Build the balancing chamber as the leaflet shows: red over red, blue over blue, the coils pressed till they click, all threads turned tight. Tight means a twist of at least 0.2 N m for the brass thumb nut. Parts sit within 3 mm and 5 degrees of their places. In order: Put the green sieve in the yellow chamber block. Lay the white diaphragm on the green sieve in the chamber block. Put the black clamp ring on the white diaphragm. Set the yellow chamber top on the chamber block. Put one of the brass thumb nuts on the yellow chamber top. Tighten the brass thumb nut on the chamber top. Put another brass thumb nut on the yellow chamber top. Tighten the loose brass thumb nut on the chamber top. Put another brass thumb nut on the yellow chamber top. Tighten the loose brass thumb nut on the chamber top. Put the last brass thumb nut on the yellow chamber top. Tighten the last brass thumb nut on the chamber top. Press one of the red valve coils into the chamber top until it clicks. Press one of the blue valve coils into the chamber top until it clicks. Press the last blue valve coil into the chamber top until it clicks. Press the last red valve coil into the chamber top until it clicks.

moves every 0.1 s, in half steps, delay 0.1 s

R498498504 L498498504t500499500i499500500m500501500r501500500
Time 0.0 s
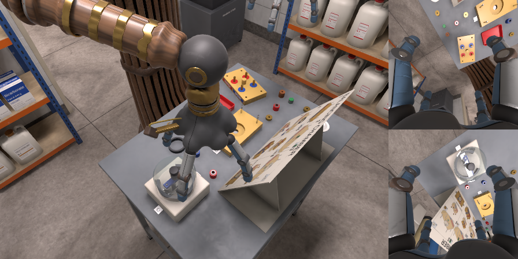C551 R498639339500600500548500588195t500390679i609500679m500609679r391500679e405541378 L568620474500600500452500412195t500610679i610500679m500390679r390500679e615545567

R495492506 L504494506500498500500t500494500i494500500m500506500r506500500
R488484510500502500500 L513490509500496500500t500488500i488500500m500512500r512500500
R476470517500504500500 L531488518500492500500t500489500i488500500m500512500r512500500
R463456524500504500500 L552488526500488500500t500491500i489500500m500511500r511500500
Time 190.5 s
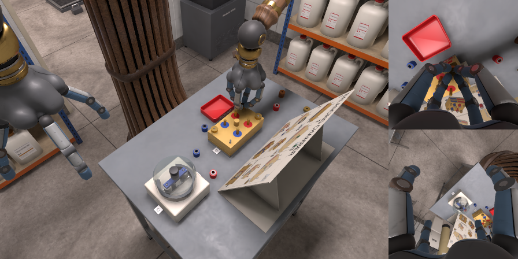C551 R421614336500600500572500569195t500390679i609500679m500609679r391500679e336542397 L536683428500600500551500586013t500516679i520500681m501483679r484499679e593559497

L501488504500412500500i498500499m500501500r500501500e498492499
L501492504500408500500e497494497
L499498504500408500500m501500500
L499500502500408500500r499500500
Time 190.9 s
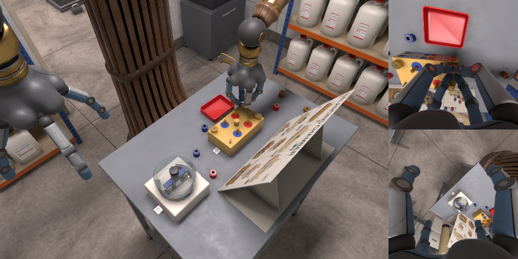C551 R421614336500600500572500569195t500390679i609500679m500609679r391500679e336542397 L536682428500600500492500600012t500516679i517500679m500484679r484500679e593558497

L501500502500408500500
L501498502500408500500
L499498504498408499500
L499500504498408499500
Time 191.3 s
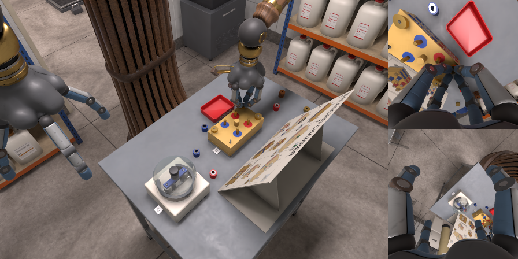C551 R421614336500600500572500569195t500390679i609500679m500609679r391500679e336542397 L536682428500600500423500563013t500516679i516500679m500484679r484500679e593558497

L499500502500408500500
L499498502500408500500
L499498504500408500500
L499500504500408500500
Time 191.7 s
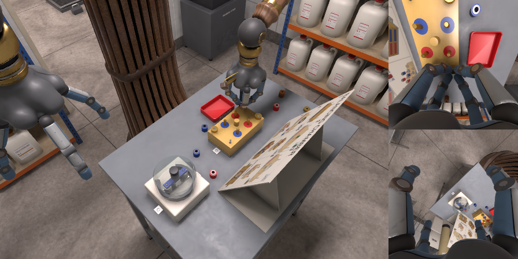C551 R421614336500600500572500569195t500390679i609500679m500609679r391500679e336542397 L536682428500600500400500506013t500516679i516500679m500484679r484500679e593559498

L499500502498408499500
L499498502498408499500
L499498504500408500500
L499498504500408500500
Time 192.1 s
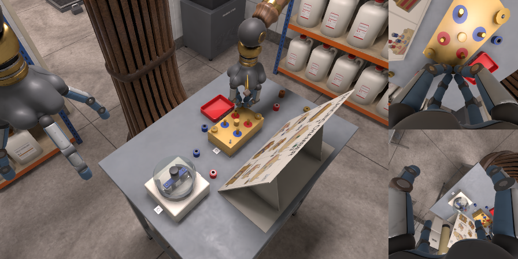C551 R421614336500600500572500569195t500390679i609500679m500609679r391500679e336542397 L536682428500600500427500432013t500516679i516500679m500484679r484500679e594559498

L501498502500408500500e497498495
L501498502500408500500
L499500502498408499500
L499500504498408499500
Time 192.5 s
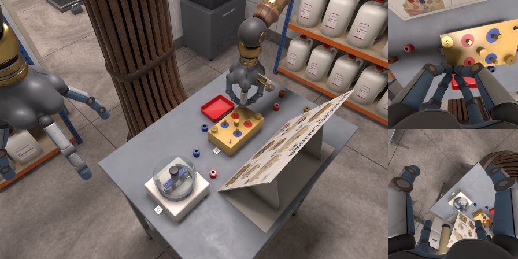C551 R421614336500600500572500569195t500390679i609500679m500609679r391500679e335542397 L536682428500600500489500401013t500516679i516500679m500484679r484500679e594559498

L499498504500408500500
L499498502500408500500
L499498502500408500500
L499498502500408500500
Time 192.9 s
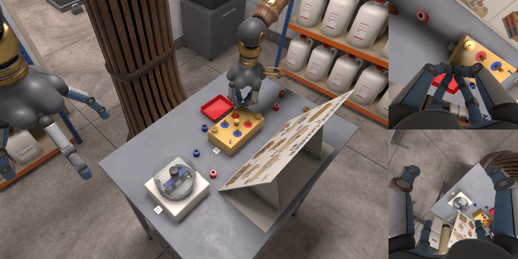C551 R421614336500600500572500569195t500390679i609500679m500609679r391500679e335542397 L536682428500600500557500418013t500516679i516500679m500484679r484500679e594560498

L499500504500408500500
L499502504500408500500
L499508502500408500500
L501510502500412500500e499510496
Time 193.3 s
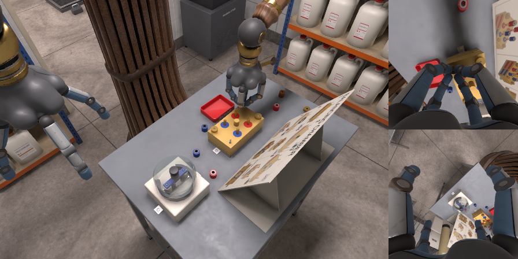C551 R421614336500600500572500569195t500390679i609500679m500609679r391500679e335542397 L536682428500600500597500476013t500516679i516500679m500484679r484500679e594561499

L501508504500444500500e496506493
hold
L499502502500498500500
Lm499500501
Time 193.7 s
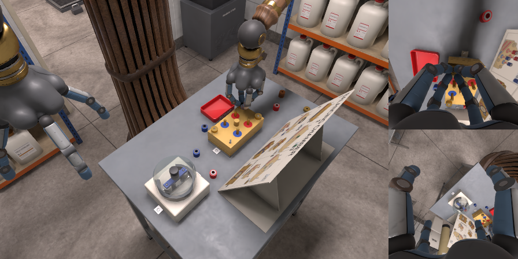C551 R420614336500600500572500569195t500390679i609500679m500609679r391500679e335542397 L536683428500600500600500510013t500516679i516501678m501484678r484499679e594561498

L499502502500506500500i501499501r500501500
L499506502500538500500m498500501
L501510502500574500500
L501512504500590500500m499499501
